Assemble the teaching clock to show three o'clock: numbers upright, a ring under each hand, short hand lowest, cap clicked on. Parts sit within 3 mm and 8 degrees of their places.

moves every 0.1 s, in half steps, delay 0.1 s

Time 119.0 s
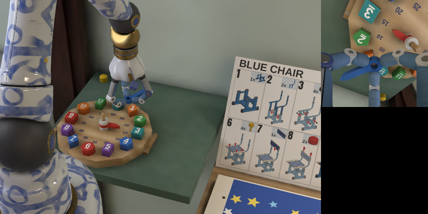C538 R475713528500600501403500522019t500483632i515509632m485509632e443592482

R437500470498448500500
R447502476498458500500
R465506484500472500500
R484508492500486500500
R495506497
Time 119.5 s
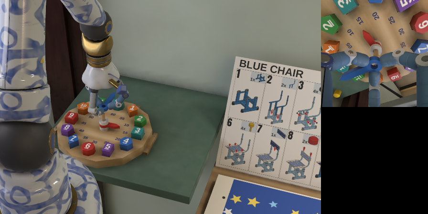C538 R461714522500600501401500483019t500483632i515509632m485509632e439587476

hold
hold
hold
R500504500500494500500t500502499i497498499m504498498
R500506502500490500500m503498498
R500510502i498498499m503498499
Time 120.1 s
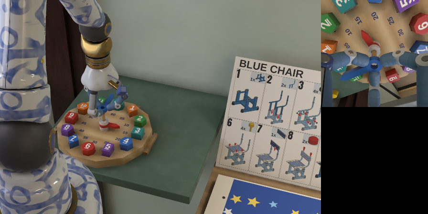C538 R461715521500600500402500481019t500483632i515509632m485509632e439587476

R500512500500498500500
R500512498t500501500m502498499
R500510500
R500512500t500501499i498499499
R500518500t500501499m502499499
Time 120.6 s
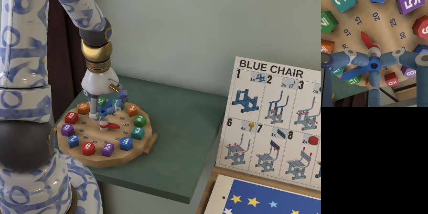C538 R461718521500600500402500478020t500482633i516508633m484508633e440589478

R500520500t500501500i499500500m501500500
R500518500t500499500i501500500m500501500
R500512500i501501500m499501500
Rt500498500i502501500m498501500
Rt500497500i502501500m497501500
